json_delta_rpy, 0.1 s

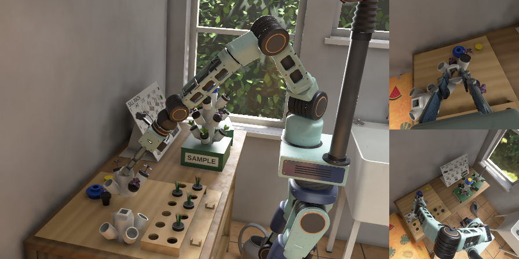R 596 266 175, 57 0 -82, 0 -100 0, 35. Base. Camera 131 1395 790, 20 -91 -36, -97 -23 5

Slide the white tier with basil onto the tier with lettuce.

{"arm": {"position": {"x": 0.2, "y": -13.9, "z": 16.2}, "rotation": {"roll": 0.0, "pitch": 0.2, "yaw": 0.5}, "grip": 0.01}}
